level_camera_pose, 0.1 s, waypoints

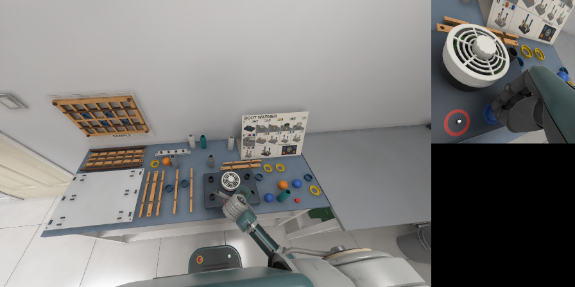R 117 753 242, 0 100 1, 56 -1 83, 0, tips 15 42 124, 24 49 125, 6 49 124, -10 40 62, -21 40 56. Base. Camera 838, 0 78 62, 100 0 0
R529688310500600501556499583000t500500500i500500500m500500500r500500500l500500500 B500500500

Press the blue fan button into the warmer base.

R529692310500600500556500583000t502516494i498493497m500493496r500500497l500500498 B500499500
